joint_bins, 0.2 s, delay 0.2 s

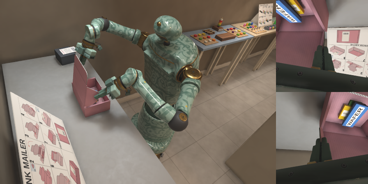R joints 122 38 -86 97 116 -99 66, 619 -150 1030, 44 13 -89, -40 91 -7, 2. L joints 96 40 -67 118 74 -88 74, 619 99 1012, 76 -31 -58, 42 90 7, 2. Torso joints 195. Base. Camera 849 699 1636, -47 -58 -67, -84 53 13

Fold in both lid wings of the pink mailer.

134 123 119 136 119 127 170 0 131 112 119 128 126 91 178 0 128 128 128 128
